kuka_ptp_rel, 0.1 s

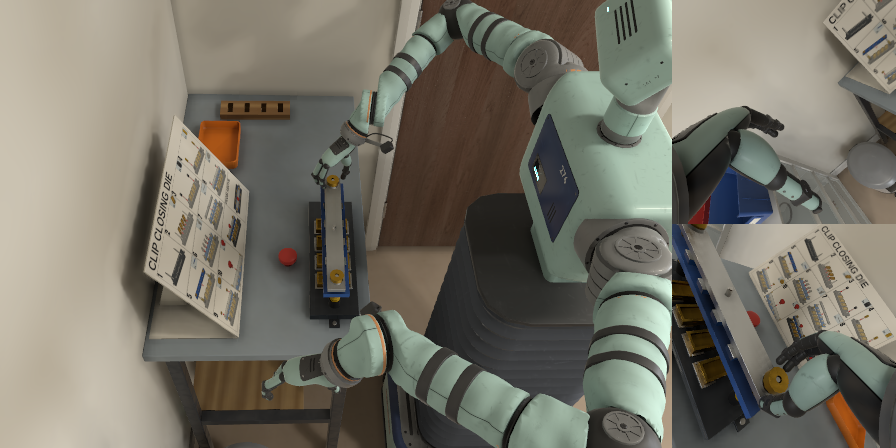R joints 37 75 -63 113 56 -43 50, 427 -275 137, 0 1 -100, 90 43 0, 41, tips 12 12 104, 20 66 105, 6 66 105. L joints 87 86 -90 112 83 -58 73, 498 321 323, 0 0 -100, -100 0 0, 81, tips 13 10 103, 18 -89 104, 3 -90 105. Torso joints 366. Base. Camera 504 681 1195, -6 -61 -79, -100 3 5

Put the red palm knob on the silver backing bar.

R: PTP_REL {A1 0.42, A2 0.52, A3 0.10, A4 0.58, A5 0.70, A6 -0.39, A7 0.10}
R: GRIP(43.7)
R: SET_thumb({thumb_x -0.2, thumb_y -2.1, thumb_z 0.0})
R: SET_index({index_x -0.7, index_y 2.6, index_z 0.1})
R: SET_middle({middle_x 0.0, middle_y 2.6, middle_z 0.0})
